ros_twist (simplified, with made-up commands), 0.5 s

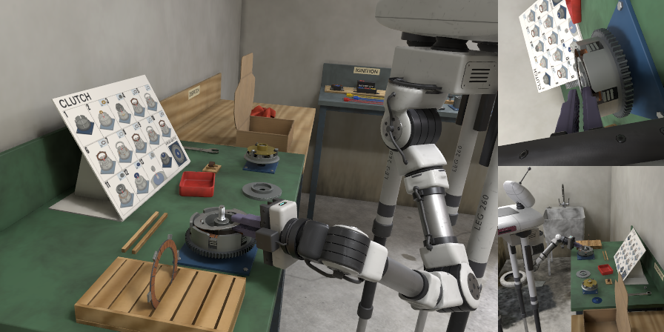R 684 66 48, 45 -88 -17, -8 16 -98, 7. Base. Camera 953 712 424, -37 -86 -35, -92 38 6

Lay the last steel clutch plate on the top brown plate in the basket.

twist: {linear: {x: -0.008, y: 0.013, z: 0.004}, angular: {x: 0.00, y: 0.00, z: 0.00}}
gripper: {position: 0.008}
cmd_vel: {linear: {x: 0.000, y: 0.000}, angular: {z: 0.000}}
